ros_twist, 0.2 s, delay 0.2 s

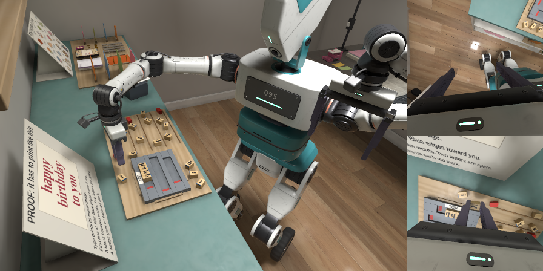R 559 -334 82, 0 0 -100, -31 -95 0, 29. L 280 265 335, 0 0 -100, 0 -100 0, 128. Base. Camera 928 330 779, -61 -48 -63, -64 76 5

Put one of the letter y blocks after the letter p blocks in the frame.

right_twist: {linear: {x: -0.027, y: 0.174, z: 0.000}, angular: {x: 0.00, y: 0.00, z: 1.88}}
right_gripper: {position: 0.001}
left_twist: {linear: {x: 0.000, y: 0.000, z: 0.000}, angular: {x: 0.00, y: 0.00, z: 0.00}}
left_gripper: {position: 0.128}
cmd_vel: {linear: {x: 0.000, y: 0.000}, angular: {z: 0.00}}
